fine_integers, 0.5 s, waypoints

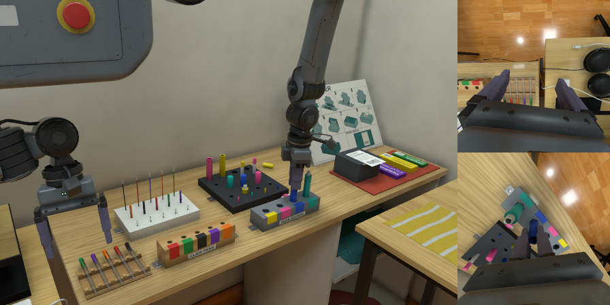R 139 -606 103, 0 0 -100, -93 35 0, 18. L -11 -13 170, -24 -6 -97, 4 100 -7, 94. Base. Camera -661 -22 624, 83 -38 -40, -41 -91 2
13948,-60612,10347,-17819,25827,-20,1777,-1136,-1269,17008,-719,-29027,941,9400,0,0,0

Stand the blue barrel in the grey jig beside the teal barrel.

13942,-60602,9088,-17824,25830,-26,1184,-1132,-1270,17010,-719,-29027,942,9400,-9,1,3
